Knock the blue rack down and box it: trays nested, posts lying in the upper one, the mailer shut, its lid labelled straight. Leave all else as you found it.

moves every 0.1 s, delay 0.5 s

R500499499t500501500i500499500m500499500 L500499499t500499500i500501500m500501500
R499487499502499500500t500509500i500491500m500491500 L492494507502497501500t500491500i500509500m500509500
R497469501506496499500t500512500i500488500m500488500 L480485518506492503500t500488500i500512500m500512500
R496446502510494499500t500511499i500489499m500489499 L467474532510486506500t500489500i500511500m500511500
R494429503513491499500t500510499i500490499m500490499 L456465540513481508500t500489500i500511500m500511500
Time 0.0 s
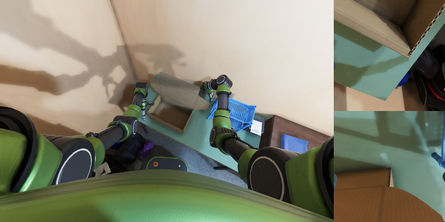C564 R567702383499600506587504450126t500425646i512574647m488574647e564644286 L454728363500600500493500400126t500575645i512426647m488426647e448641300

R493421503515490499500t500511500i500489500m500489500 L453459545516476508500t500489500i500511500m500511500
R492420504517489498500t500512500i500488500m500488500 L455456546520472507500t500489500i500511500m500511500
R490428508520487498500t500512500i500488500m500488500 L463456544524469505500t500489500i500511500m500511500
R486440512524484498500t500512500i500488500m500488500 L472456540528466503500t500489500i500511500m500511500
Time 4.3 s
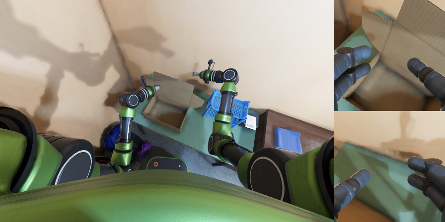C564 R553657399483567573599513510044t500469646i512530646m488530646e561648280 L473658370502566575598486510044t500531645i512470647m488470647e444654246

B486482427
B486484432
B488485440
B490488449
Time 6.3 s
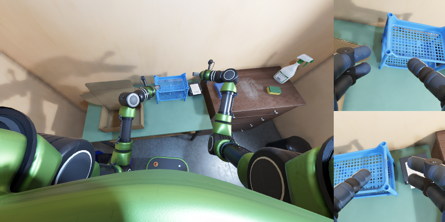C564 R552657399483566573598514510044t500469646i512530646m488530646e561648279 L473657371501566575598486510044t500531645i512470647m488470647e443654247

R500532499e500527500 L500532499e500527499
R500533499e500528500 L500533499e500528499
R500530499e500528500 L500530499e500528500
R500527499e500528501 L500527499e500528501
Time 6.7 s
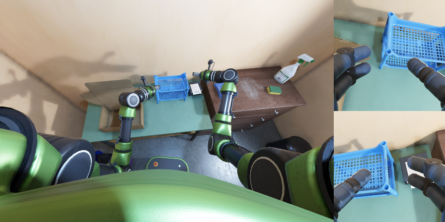C564 R552658399483566573598514510044t500469646i512530646m488530646e562647279 L473658371501566575598486510044t500531645i512470647m488470647e443654247

R499526499e500527501 L500527499e500528501
R499526499e500527501 L499526499e500528501
R499527499e500527501 L499526499e500528501
R500526499e500527501 L499526499e500528502
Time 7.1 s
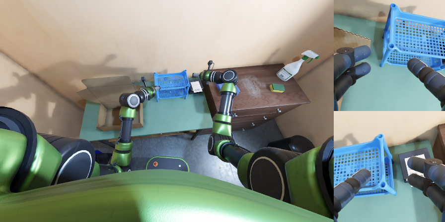C564 R552659399483566573598514510044t500469646i512530646m488530646e562648279 L473659371501566575598486510044t500531645i512470647m488470647e443654247

R500523499e500527502 L500523499e500528503
R500515499e501522503 L500516499e501523504
hold
hold
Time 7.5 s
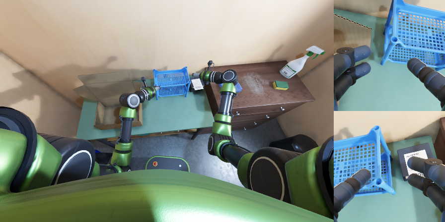C564 R552659399483566573598514510044t500469646i512530646m488530646e562648279 L473659371501566575598486510044t500531645i512470647m488470647e443654247

hold
hold
R487507513 L511502512500500503500
R474514527500499500500 L522503526499500507500
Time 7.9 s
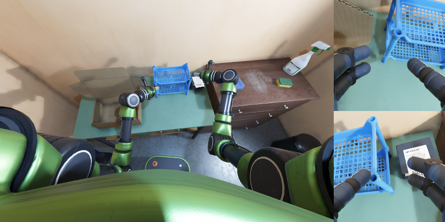C564 R552658399483566573598514510044t500469646i512530646m488530646e562647279 L473658371501566575598486510044t500531645i512470647m488470647e443654247

R464519539 L531505542499499511500
R462519542 L533507553498499514500
R472514531500499500500 L523509559498499516500
R483507516 L509510561498499518500
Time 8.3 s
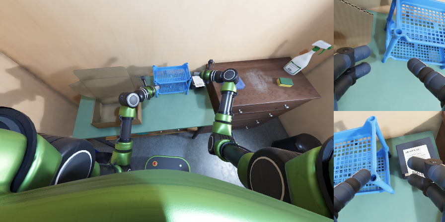C564 R552658400483566573598514510044t500469646i512530646m488530646e562648280 L473658372501566575599487510044t500531645i512470647m488470647e443654248

L495511557498500518500
L487510550498500516500
L488507534499500511500
hold
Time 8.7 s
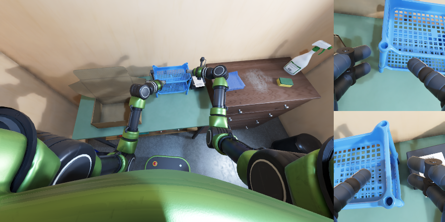C564 R541664412482567572598514511044t500469646i512530646m488530646e559644289 L482660387491567574599501512044t500531645i512470647m488470647e448653266

L496501506
hold
hold
hold
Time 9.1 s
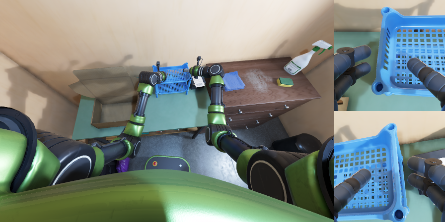C564 R539664413482566572598514512044t500469646i512530646m488530646e558643290 L480663403479566572598518512044t500531645i512470647m488470647e452650279

R499513508 L494514508
R498525517 L488527515
R497533519 L488534518
R497531516t500505500i500496500m500496500 L493532515t500496500i500505499m500505499
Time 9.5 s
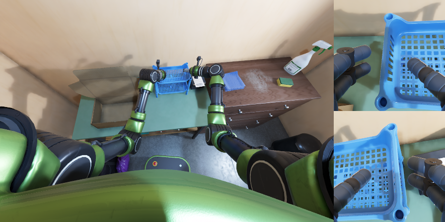C564 R539664413482566572598514512044t500469646i512530646m488530646e559643290 L479664406477565572597521512044t500531645i512470647m488470647e453649283

R498520509t500512500i500489500m500489500 L497521509t500488500i500513499m500513499
R500510504t500512500i500489500m500489500 L498510504i500512500m500512500
Rt500511500i500489500m500489500 Lt500489500i500511500m500511500
R500501499t500504499i500498500m500498500 L500501499t500495498i500503499m500503499
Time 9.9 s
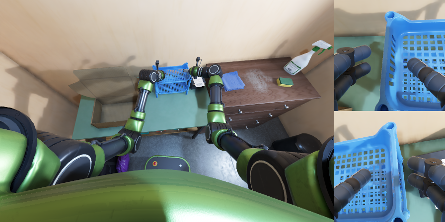C564 R539670418482566572598514512044t500469646i512530646m488530646e558641293 L476670410477565572597521512044t500531645i512470647m488470647e452648285

R499501499t500511496i500492498m500492498 Lt500498500i500503500m500503500
Rt500505500i500496500m500496500 L501501500t500496500i500505500m500504500
R498501499 L501501500t500498501i500504500
Rt500501502i500502501m500497501 Lt500496501i500499500m500505500
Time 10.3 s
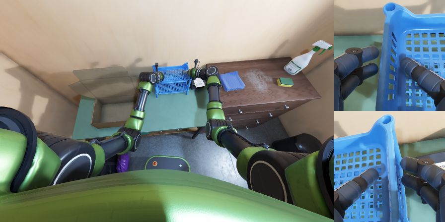C564 R538676420482566572598514512023t500480646i512520646m488520646e559640295 L476676412477565572597521512022t500520645i512481647m488481647e452648286

R498501498t500504500i500502500m500496500 L502501499t500496500m500505500
Rt500505500m500496500 Lt500495500m500505500
R498501499t500505500m500495500 L502501499t500495500m500505500
Rt500504500m500496500 Lt500495500m500505500
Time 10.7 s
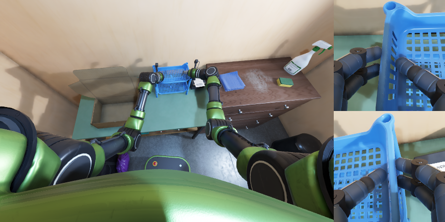C564 R538676420482566573598514512009t500488645i512515646m488514646e559640295 L476676412477565572597521512012t500515645i512484647m488486646e452648286

Rm500495500 Lt500497498i500505498m500502499
Rt500505498i500496499m500496499 Lt500489494i500513496m500507496
Rt500513493i500489496m500490495 Lt500482490i500519493m500513493
R499500499t500520488i500484493m500484491 Lt500480489i500521492m500514493
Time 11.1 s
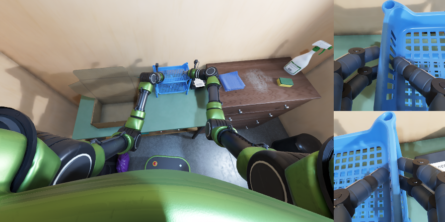C564 R538677420482566572598514512004t500492645i512517647m488509646e558640295 L476677412477565572597521512007t500510646i512481647m488492647e452648286

Rt500520488i500485494m500483491 Li500521491
Rm500482491 L500499499m500512494
R501498494 L501499494t500482490
R503498486t500514493i500491497m500486494 L503499487
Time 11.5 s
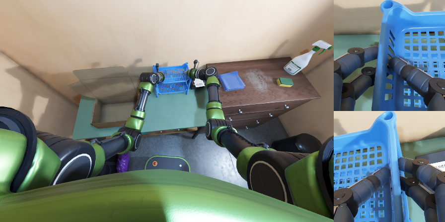C564 R537677420482566572598514512000t500495645i512515646m488508647e558640295 L477677412477565572597521512001t500507644i512482647m488496645e452648286

R505498477t500513494i500493498m500487494 L505499477
R507498470 L507499470
R508499465t500513493i500492497 L508499465
R508499463 L508499463
R508499463 L508499463
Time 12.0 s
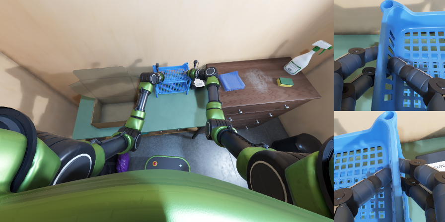C564 R537677420482566572598514512000t500496644i512512645m488508646e558640295 L477677412477565572597520512000t500506644i512482647m488497645e452648286

R508499465t500514492i500490496m500485493 L508499465
R506493472 L506493472
R504483483t500513493 L504483482
R502474485t500514492m500484492 L501475485
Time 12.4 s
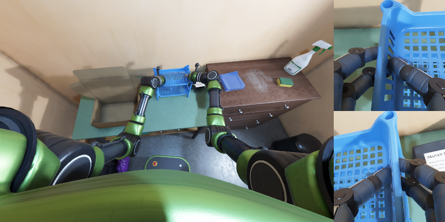C564 R539677412482566572598514512000t500496644i512513646m488508646e558644287 L479677404477565572597520512000t500506644i512482647m488497645e451650279

R501470479 L500471479
R500476461500501500500t500516491i500488495m500482491 L500476463500501500500
R501485441t500519489i500487494m500481490 L501485444
R501494425500502500500 L501495428500502501500
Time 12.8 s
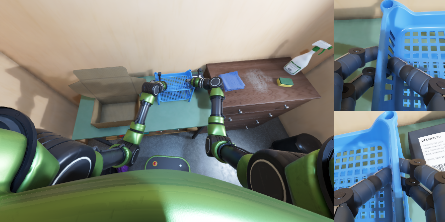C564 R542676401482566573598514512000t500496644i512513646m488508646e558649277 L481677393477565572597520512000t500506644i512482647m488497645e450653270

R502498417 L501499421500502501500
R501502416500502500500i500488495 L501503420500502501500
R501506419 L501506423
R501519430 L501519434
